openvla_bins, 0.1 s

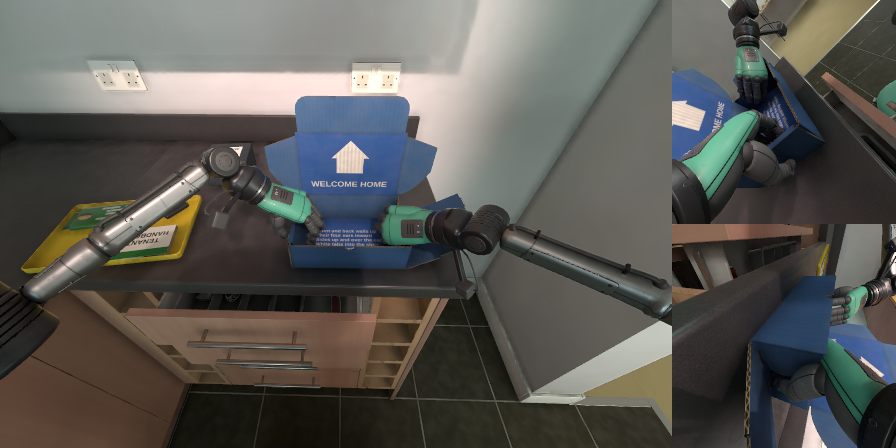R 128 13 608, 3 -8 100, -100 5 3, 0, tips 16 37 125, 24 51 126, 4 50 123, -13 48 120, -27 49 109. L -79 31 581, 6 62 78, -100 1 6, 24, tips 15 -29 123, 21 -68 124, 4 -67 124, -12 -69 121, -27 -71 109. Base. Head 2 40. Camera 455, 0 -72 -69

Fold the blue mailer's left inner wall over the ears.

128 128 128 128 128 128 0 128 128 128 128 128 128 128 128 128 128 128 128 128 128 128 127 129 128 126 127 131 20 128 127 128 128 130 128 128 129 129 128 128 128 128 128 128 128 128 128 128 128
